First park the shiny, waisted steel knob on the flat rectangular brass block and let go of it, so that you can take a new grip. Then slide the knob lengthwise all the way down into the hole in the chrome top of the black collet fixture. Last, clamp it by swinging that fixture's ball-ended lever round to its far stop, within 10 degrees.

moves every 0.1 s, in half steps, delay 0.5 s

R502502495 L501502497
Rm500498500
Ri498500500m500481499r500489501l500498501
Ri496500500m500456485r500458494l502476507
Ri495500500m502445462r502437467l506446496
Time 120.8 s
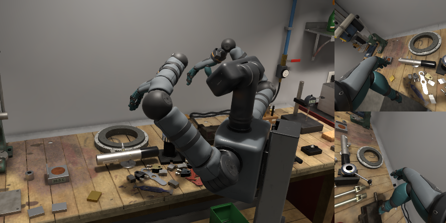C523 R550628629500600500408500540096t515488623i521606624m504606625r487607622l472604602e618623600 L494623538500600500592500460096t515512623i521394624m504394625r487393622l472396602e501590463

Rm502460457r503450448l507440468
Ri498500500m502483470l505463455
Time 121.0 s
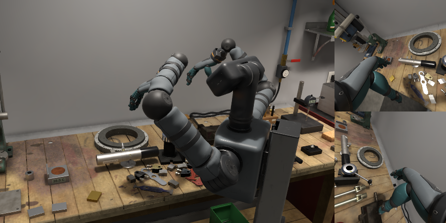C523 R550628629500600500408500540096t515488623i521606624m504606625r487607622l472604602e618623600 L494623538500600500592500460096t515512623i521394624m504394625r487393622l472396602e501590463

R503504497r501497480l501490465
Rm500499494l500500486
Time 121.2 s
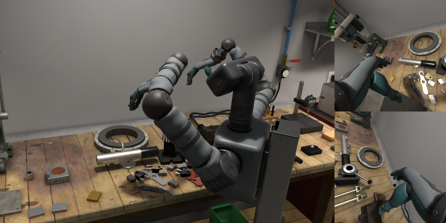C523 R550628629500600500408500540091t515488623i519605624m504583622r487589622l472597606e618623600 L494623538500600500592500460096t515512623i521394624m504394625r487393622l472396602e501590463

Rm500500495r500501495l500501494
R503498497 L502498495
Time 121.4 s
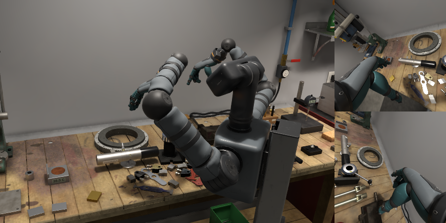C523 R550628629500600500408500540073t515488623i516604624m505547590r489542590l477549597e618623600 L494623538500600500592500460096t515512623i521394624m504394625r487393622l472396602e501590463

R503488497r500500498e499480498 L502488495e501484504
R504476494r500500499e500468500 L500474496e501470504
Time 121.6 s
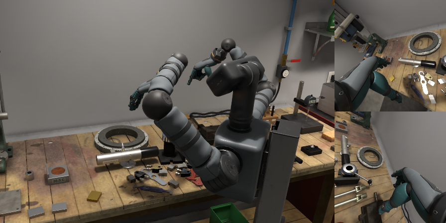C523 R550628629500600500409500540071t515488623i515605624m506543579r490539571l479538566e618623600 L494623538500600500592500460096t515512623i521394624m504394625r487393622l472396602e501590463

R502464495e499458498 L501464497e501460504
R503456497e499446496 L501454497e504456505
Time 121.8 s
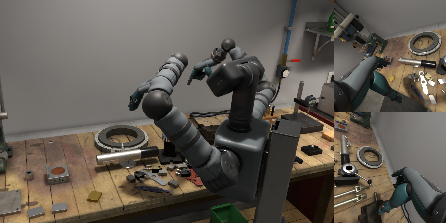C523 R550628629500600500408500540072t515488623i515605624m506543576r490540569l478538562e618623600 L494623538500600500592500460096t515512623i521394624m504394625r487393622l472396602e501590463

R503452497e499442496 L501452497e504454505
R502454495e499446496 L502454495e504456505
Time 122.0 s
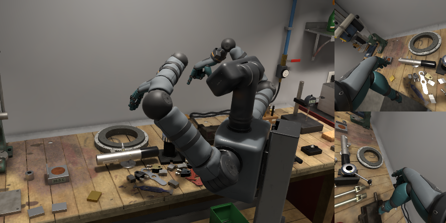C523 R550628629500600500408500540072t515488623i515606624m506543574r490540567l478539560e618623600 L494623538500600500592500460096t515512623i521394624m504394625r487393622l472396602e501590463

R502460495e499452498 L502460495e503458503
R502464495e499456498 L501462497e501460504
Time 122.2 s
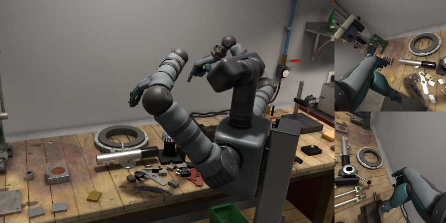C523 R550624629500600500408500540072t515488623i515606624m506543574r490540566l479539560e618620600 L494619538500600500592500460096t515512623i521394624m504394625r487393622l472396602e501587463

R503464497e499456498 L501462497e501460504
R503466497e500458500 L501466497e501460504
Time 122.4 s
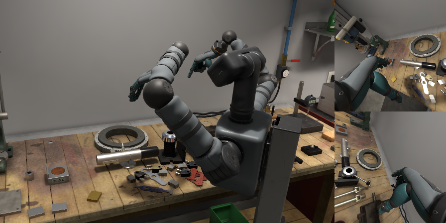C523 R550617629500600500409500540072t515488623i515606624m506543574r490540566l479539560e618612600 L494612538500600500592500460096t515512623i521394624m504394625r487393622l472396602e502580463

R502464495e499456498 L500464496e501458504
R502462495e499452498 L500462496e501458504
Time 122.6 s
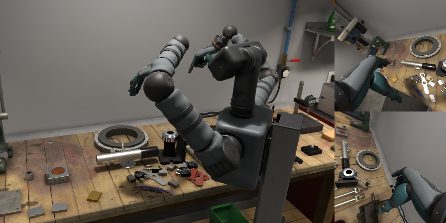C523 R550612629500600500409500540072t515488623i515606624m506543574r490540566l479539560e618607600 L494607538500600500592500460096t515512623i521394624m504394625r487393622l472396602e502575463

R502462495e499454498 L502462495e501458504
R502462495e499454498 L502462495e501458504
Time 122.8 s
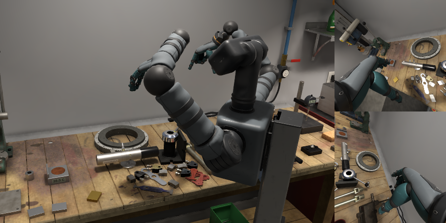C523 R550608629500600500409500540072t515488623i515606624m506543574r490540566l479539560e618603600 L494602538500600500592500460096t515512623i521394624m504394625r487393622l472396602e502571463

R503464497e500456500 L501464497e501458504
R503472497e501464502 L501472497e499460503
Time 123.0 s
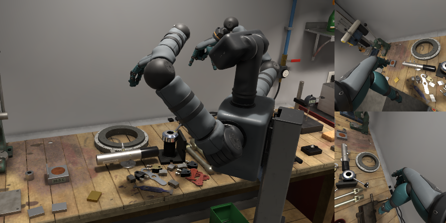C523 R550605629500600500408500540072t515488623i515606624m506543574r490540566l479539560e618601600 L494599538500600500592500460096t515512623i521394624m504394625r487393622l472396602e502569463

R502486495e499478503 L503486497e499472503
L500496496
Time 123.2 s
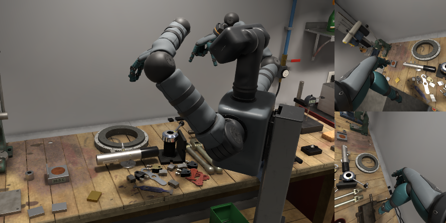C523 R550599629500600500408500540072t515488623i515606624m506543574r490540566l479539560e618594600 L494593538500600500592500460096t515512623i521394624m504394625r487393622l472396602e502562463

L500500496
hold
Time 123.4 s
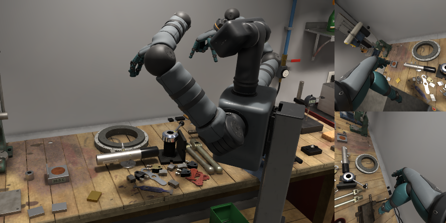C523 R550595629500600500408500540072t515488623i515606624m506543574r490540566l479539560e618592600 L494590538500600500592500460096t515512623i521394624m504394625r487393622l472396602e502559463

hold
hold
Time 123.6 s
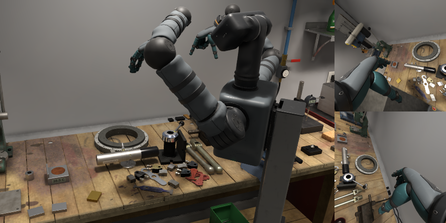C523 R550592629500600500408500540072t515488623i515606624m506543574r490540566l479539560e618587600 L494587538500600500592500460096t515512623i521394624m504394625r487393622l472396602e501554463

R495524498501508497500t500504501i500496501
R484552502500516496500t500510501i500491501
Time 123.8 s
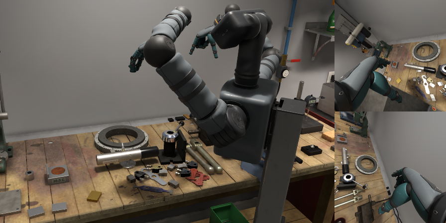C523 R550592629500600500408500540072t515488623i515606624m506543574r490540566l479539560e618587600 L494587538500600500592500460096t515512623i521394624m504394625r487393622l472396602e501554463

R474578504499522492500t500511501i500489501
R468594506498528490500t500513500i500487500e495504504
R463600505500530489500t500512500i500487500
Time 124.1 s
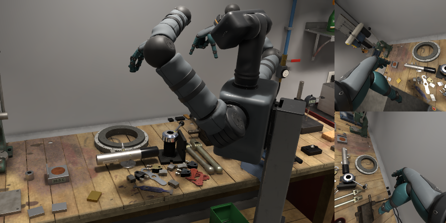C523 R550592629500600500408500540072t515488623i515606624m506543574r490540566l479539560e618587600 L494587538500600500592500460096t515512623i521394624m504394625r487393622l472396602e501554463

R465600505500530489500t500512500i500487500
R463602505498530490500t500513500i500487500
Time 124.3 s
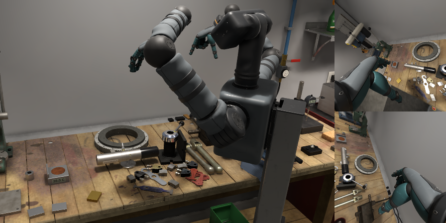C523 R548596629502600500410501544068t515490624i515602625m506543574r490540566l479539560e618590601 L494587538500600500592500460096t515512623i521394624m504394625r487393622l472396602e501554463

R465602509498530490500t500512500i500488500
R465602509500530489500t500510500i500489500
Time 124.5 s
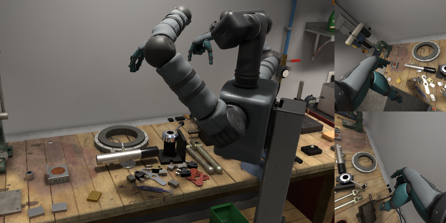C523 R545605630505600499415505552055t515498624i515594625m506543574r490540566l479539560e618590601 L494587538500600500592500460096t515512623i521394624m504394625r487393622l472396602e501554463

R464600507499532487500t500509500i500496500
R464598507499532487500t500503500i500496500
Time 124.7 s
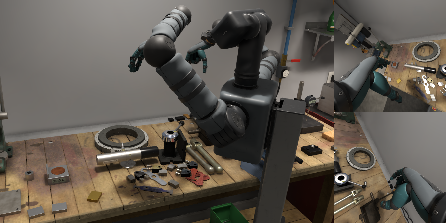C523 R541616631509600498422509562043t515506624i515585625m506543574r490540566l479539560e615591603 L494587538500600500592500460096t515512623i521394624m504394625r487393622l472396602e501554463

R463598505500530489500t500503500
R464600507500530489500t500503499i500496499
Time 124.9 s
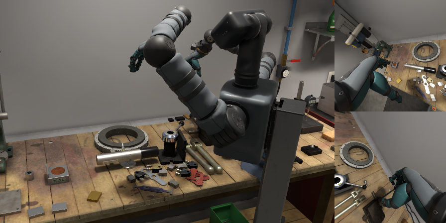C523 R537627632513599496430513570031t515514624i515577625m506543574r490540566l479539560e609599607 L494587538500600500592500460096t515512623i521394624m504394625r487393622l472396602e501554463

R464600507502530489500t501515496i501485496m500500498r500501498l500500498
R468598506502528489500t500503500i500498500m500501500r500501500l501500500
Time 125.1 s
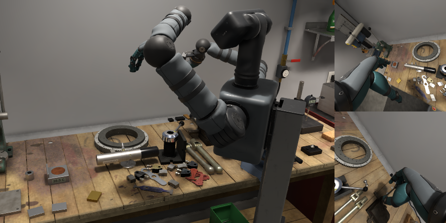C523 R533636633516599494437515576024t515519624i516572625m506543574r490540566l479539560e605605608 L494587538500600500592500460096t515512623i521394624m504394625r487393622l472396602e501554463

R476596505501526491500t501510498i501491498m500500499r500500499l501500499
R490594502500522494500t499493502i499508502m500500501r500500501l500500501
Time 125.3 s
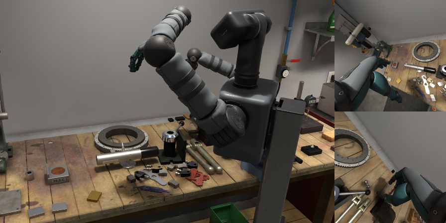C523 R528649634521597490450519585018t515523624i516570625m506543574r490540566l479539560e593620609 L494587538500600500592500460096t515512623i521394624m504394625r487393622l472396602e501554463

R501588497500518494500m500500501
R504570494500514496500r500500501
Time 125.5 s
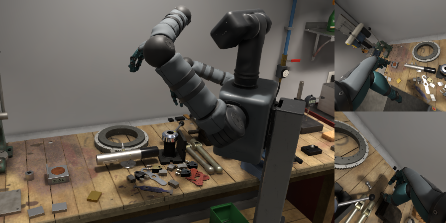C523 R525658635523597488458521588017t515524624i516568625m506543574r490540566l479539560e590623608 L494587538500600500592500460096t515512623i521394624m504394625r487393622l472396602e501554463

R504550494501510497500
R503526497
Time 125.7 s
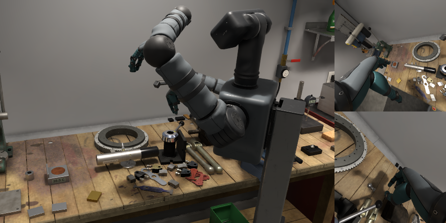C523 R521672636527595485472523593007t516531623i516562624m506544573r490541565l479539559e580632605 L494587538500600500592500460096t515512623i521394624m504394625r487393622l472396602e501554463

hold
R501500497
